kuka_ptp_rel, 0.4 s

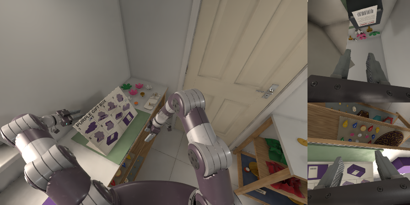R joints -17 44 9 99 -126 -39 59, 434 47 140, -12 50 -86, -99 -7 10, 69. L joints 53 56 10 67 -108 -66 33, 540 503 225, 75 -44 -49, 62 72 31, 36. Torso joints 748. Base. Camera 24 3 829, 72 0 -69, 1 -100 0

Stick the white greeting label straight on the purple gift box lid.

R: PTP_REL {A1 0.03, A2 -0.10, A3 0.05, A4 0.11, A5 0.09, A6 0.04, A7 -0.14}
L: PTP_REL {A1 1.00, A2 6.35, A3 4.24, A4 -7.15, A5 6.81, A6 -1.01, A7 -37.85}
